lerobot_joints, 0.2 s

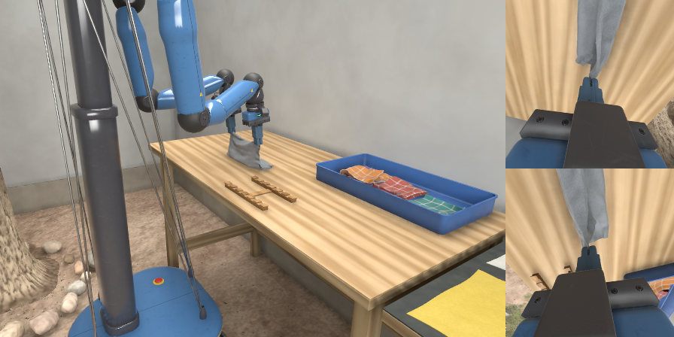R joints -21 2 109 -3 -104 -69, 443 -86 114, 13 0 -99, 99 0 13, 2. L joints -15 0 110 -2 -103 -76, 448 127 114, 13 0 -99, -99 0 -13, 2. Torso joints 755. Base. Camera -340 -1231 478, 52 79 -32, 84 -55 1
{"right_j1.pos": -21.3, "right_j2.pos": 2.0, "right_j3.pos": 108.7, "right_j4.pos": -2.8, "right_j5.pos": -104.0, "right_j6.pos": -69.3, "right_grip.pos": 2, "left_j1.pos": -14.7, "left_j2.pos": 0.4, "left_j3.pos": 110.3, "left_j4.pos": -2.2, "left_j5.pos": -103.3, "left_j6.pos": -76.1, "left_grip.pos": 3, "t1.pos": 755.4, "forward.pos": 0.0, "left.pos": 0.0, "turn_left.pos": 0.0}

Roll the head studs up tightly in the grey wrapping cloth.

{"right_j1.pos": -21.7, "right_j2.pos": 0.9, "right_j3.pos": 110.1, "right_j4.pos": -3.1, "right_j5.pos": -104.0, "right_j6.pos": -69.0, "right_grip.pos": 0, "left_j1.pos": -15.3, "left_j2.pos": -0.6, "left_j3.pos": 111.7, "left_j4.pos": -2.7, "left_j5.pos": -103.4, "left_j6.pos": -75.8, "left_grip.pos": 5, "t1.pos": 755.4, "forward.pos": 0.0, "left.pos": 0.1, "turn_left.pos": 0.0}
